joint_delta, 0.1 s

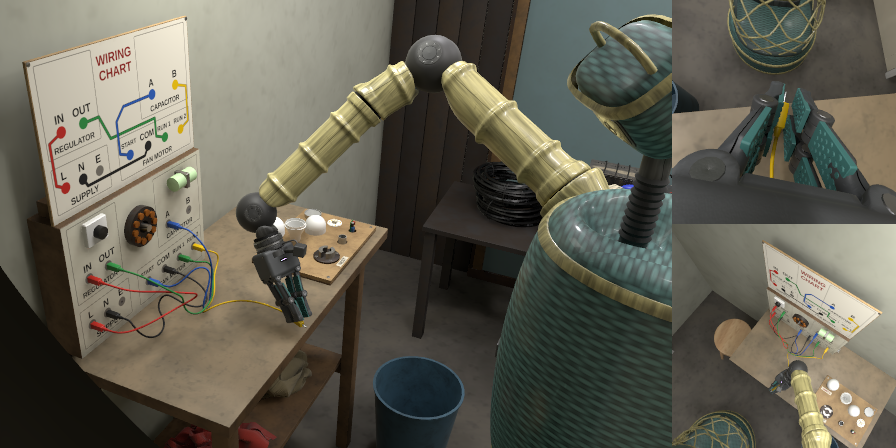R joints 121 16 35 96 -22 -68 46, 648 -50 49, -56 13 -82, 24 97 -1, 12. Torso joints 569. Camera 15 937 907, 43 -77 -48, -86 -51 5

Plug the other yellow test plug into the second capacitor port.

R517520480530574598611499
